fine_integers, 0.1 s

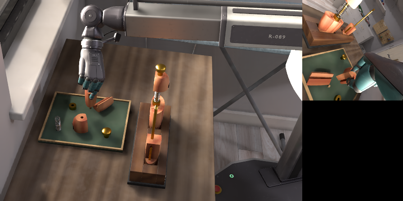R 747 -188 109, 24 1 -97, -1 100 1, 0, tips 15 34 122, 15 65 123, 7 32 73, -8 28 66, -16 31 57. Base. Camera 930 810 1053, -26 -68 -69, -96 28 9
74710,-18828,10902,-114,29013,96,0,1501,3378,12229,1545,6463,12256,679,3159,7284,-791,2820,6610,-1636,3071,5719,0,0,0

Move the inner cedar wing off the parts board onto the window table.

73462,-19195,12901,26,28978,196,0,1624,4623,11865,1673,5506,12065,675,3182,7077,-796,2794,6385,-1668,3126,5694,9,-10,0
